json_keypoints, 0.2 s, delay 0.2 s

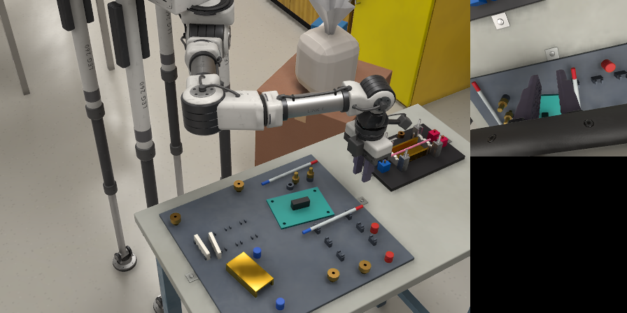R 731 33 86, 1 0 -100, 97 -26 1, 22. Base. Camera 1258 -885 1038, -54 52 -66, 70 72 0
{"arm": {"points": [730.6, 33.1, 205.5, 711.2, 38.3, 85.4, 751.7, 27.5, 85.7]}, "base": [0.0, 0.0, 0.000]}

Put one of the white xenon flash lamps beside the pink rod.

{"arm": {"points": [732.3, -74.8, 193.2, 712.7, -70.0, 73.1, 753.2, -80.8, 73.3]}, "base": [-0.1, 0.0, 0.000]}
